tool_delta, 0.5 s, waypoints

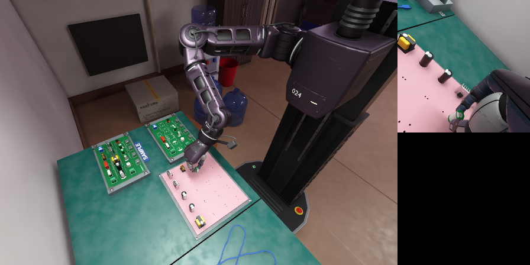R -4 577 374, 0 100 0, -82 0 -57, 2, tips 13 28 104, 14 49 105, 5 37 54, -8 34 49, -18 34 44. Base. Camera 640, 1 73 69, 100 -1 0

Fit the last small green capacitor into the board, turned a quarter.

R396479500500500459498t501511496i502489496m500501499r500500500l500501499 B500500500
